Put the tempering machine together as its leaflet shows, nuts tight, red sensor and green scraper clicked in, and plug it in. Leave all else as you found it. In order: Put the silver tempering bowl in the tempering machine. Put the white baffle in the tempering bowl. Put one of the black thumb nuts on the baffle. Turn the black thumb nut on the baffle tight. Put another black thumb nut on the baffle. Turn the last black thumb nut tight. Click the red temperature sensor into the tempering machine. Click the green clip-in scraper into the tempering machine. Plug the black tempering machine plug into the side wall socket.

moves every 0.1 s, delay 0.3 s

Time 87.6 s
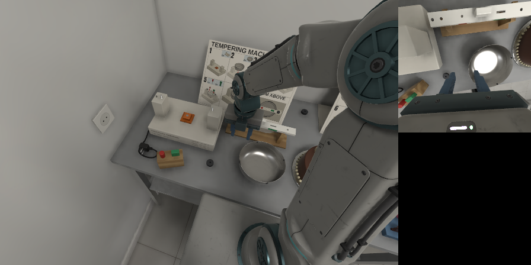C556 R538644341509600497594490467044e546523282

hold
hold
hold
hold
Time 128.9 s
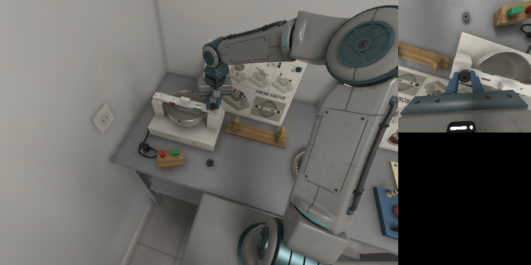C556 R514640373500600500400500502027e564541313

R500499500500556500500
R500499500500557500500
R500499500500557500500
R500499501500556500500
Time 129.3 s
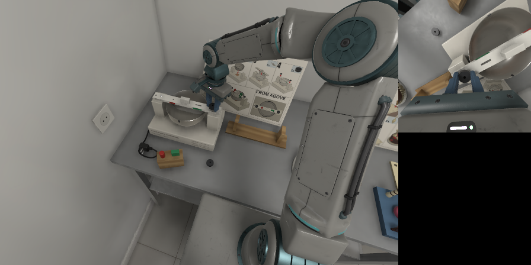C556 R514640373500600500434500575027e556538309

R500499501500556500500
R499499501500557501500
R499499501500557501500
R499499501500556501500
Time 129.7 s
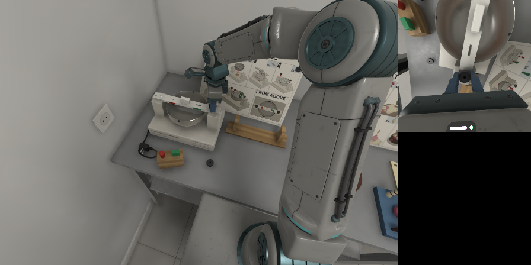C556 R514640373500600500512500599027e549535307

R499499501500556501500
R499499501500557501500
R499499501500557501500
R499499501500556501500
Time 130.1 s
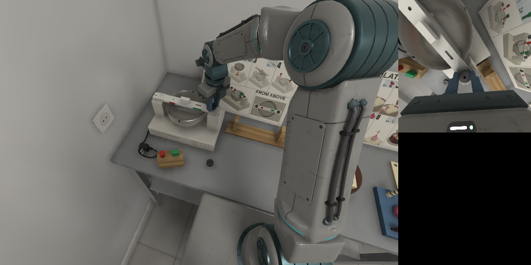C556 R514640373501600500581500558027e543534305

R499499501500556501500
R499499501500557501500
R499499501500557501500
R499499501500556501500
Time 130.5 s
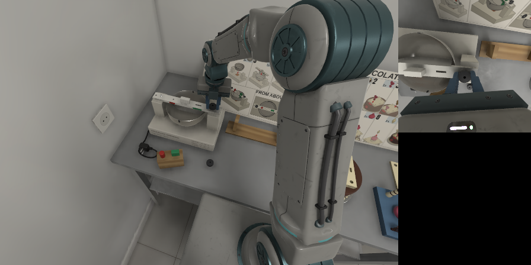C556 R514640373501600499598499478027e537534303

R499499501501556501500
R499499501500557500500
R499499501500557501500
R499499501501556500500
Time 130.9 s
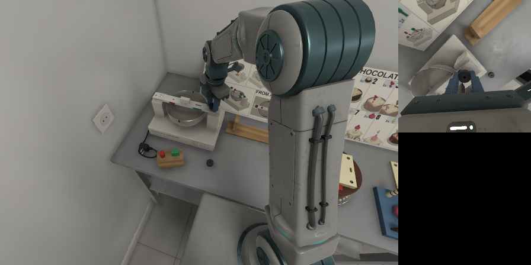C556 R514640373500600499549499413027e532533302

R499499501500556500500
R499499501500556500500
R499499501500557500500
R499499501500557500500
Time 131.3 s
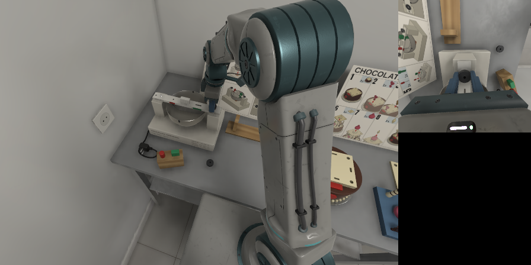C556 R514640373500600499468499405027e527534300

R499499501500553500500
R499499501500533500500e487502497
R498499501500512500500
hold
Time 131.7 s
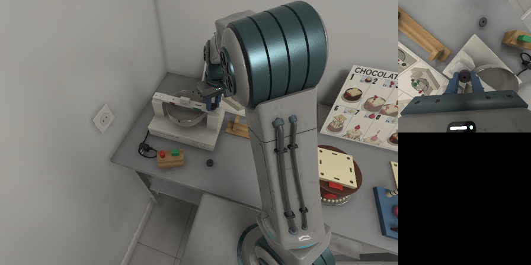C556 R514640373500600499408500460027e521535299

hold
R499499501500476500511
R499499501501453500500
R501500500501443500500
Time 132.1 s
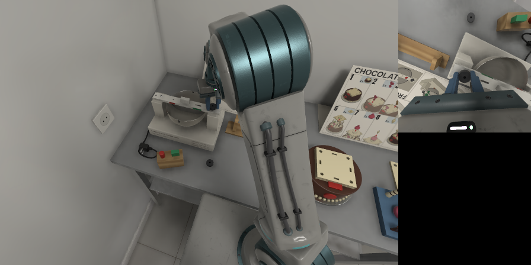C556 R514641373500600499402500479027e517536298

R501500499500443500500
R500500499500443499500
R500500500500444500500
R500500499500444500500
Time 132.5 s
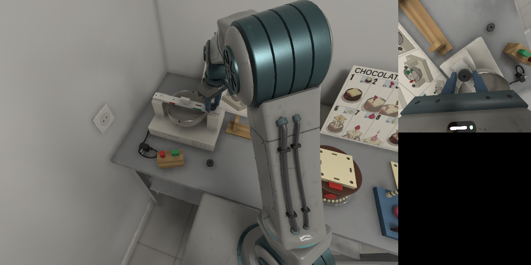C556 R514640373500600500435500424038e522535299

R501500500500444500500
R500500500500443500500
R500500500500443500500
R501500500500444500500
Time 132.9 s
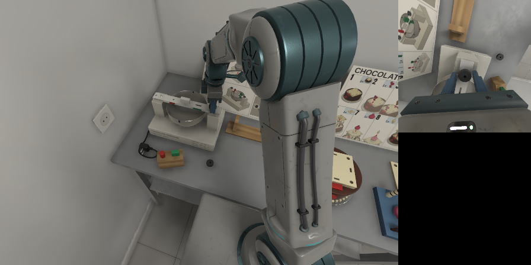C556 R513640373500600500512500401038e527534300

R501499500500444500500
R500499500501443500500
R500500500501443500500
R500500500500444500500
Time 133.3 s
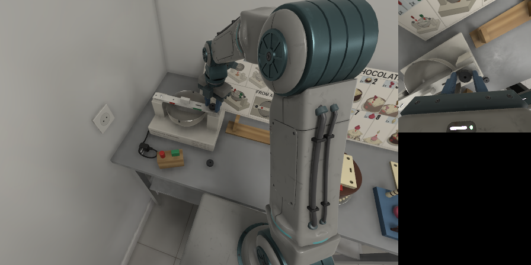C556 R514640373500600499582500443038e533534302

R500500500500444500500
R500500500500444500500
R501500499500443499500
R501500500500443499500
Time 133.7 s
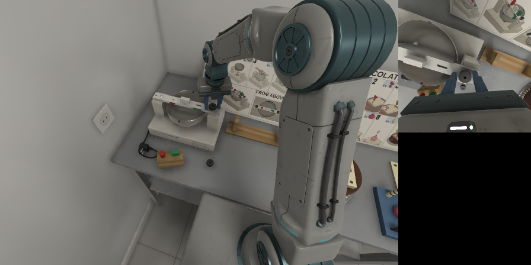C556 R513640373500600500597500523038e539534303

R500501500500444500500
R500500500500444500500
R500500500500443500500
R500500500500443500500
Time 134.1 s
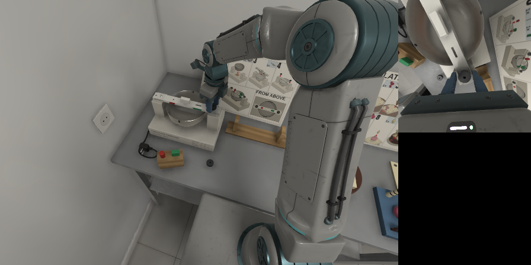C556 R514640373500600500548500588038e544534305

R501500500500444500500
R501500499500444500500
R500500499500444500500
R500501500500444500500
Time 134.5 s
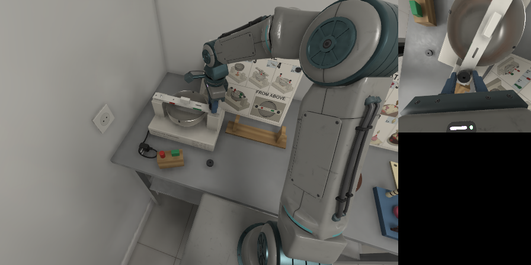C556 R513640373500600500467500594038e550536308

R500500501500443500500
R501500500500443500500
R501500500500444500500
R500501499500444500500
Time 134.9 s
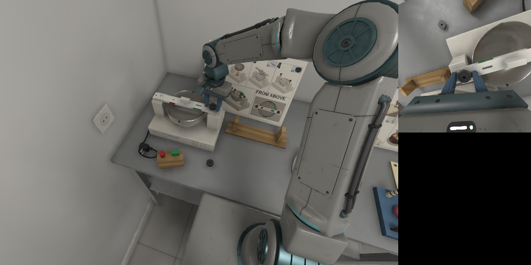C556 R513640373500600500408500539038e557538310

R500500500500447500500e522514509
R500500500500467500500
R501500500500492501462
R499500499500521500500
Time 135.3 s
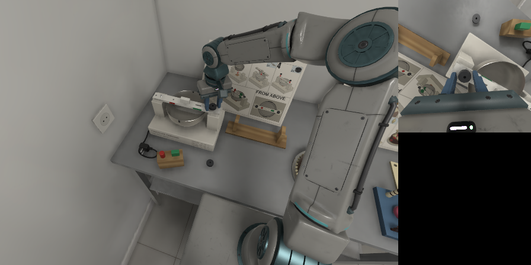C556 R513640373500600500409500458038e564542313

R500500500500544500500
R500500500500555500500
R500500500500557500500
R500500500500557500500
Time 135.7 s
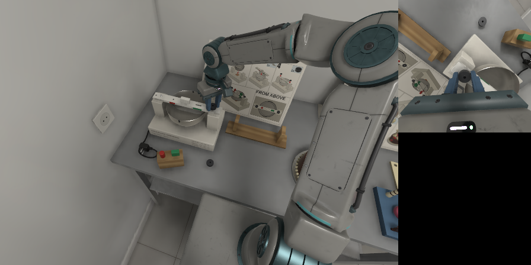C556 R513640373500600500408500460029e567544315

R500500500500557500500
R500500500500557500500
R500500500500557500500
R500499500500556500500
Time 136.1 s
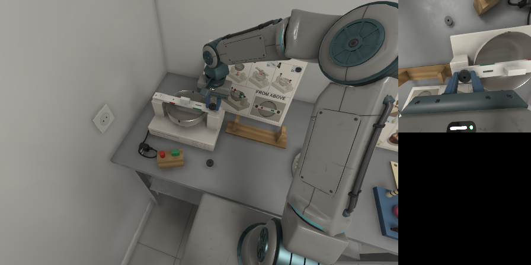C556 R513640373500600500409500542029e560539311

R500499500500556500500
R500499501500557500500
R499499501500557500500
R499499501500556500500
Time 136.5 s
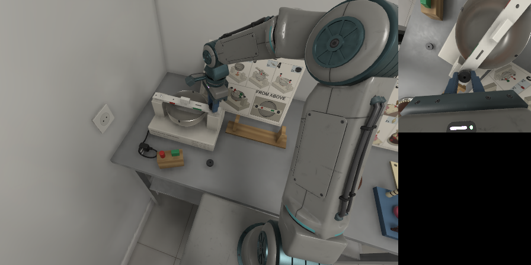C556 R514640373500600500470500595029e552536308

R499499501500556500500
R499499501500557500500
R499499501500557501500
R499499501500556501500
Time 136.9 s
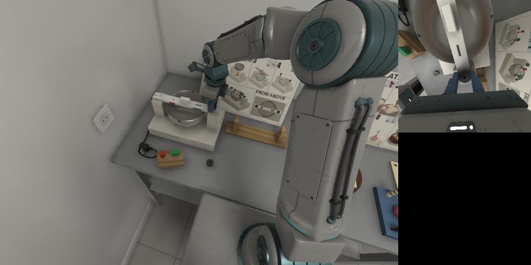C556 R514640373500600500551500586029e546535306

R499499501500556501500
R499499501500557501500
R499499501500557501500
R499499501500556501500
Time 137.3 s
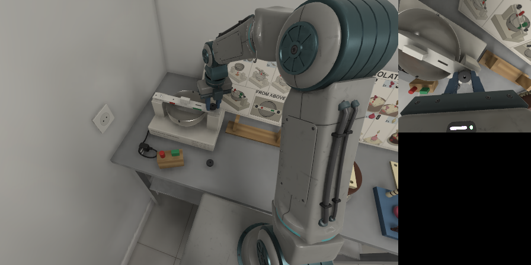C556 R514641373500600500598500520029e540534304

R499499501500556501500
R499499501500557501500
R499499501500557501500
R499499501500556501500
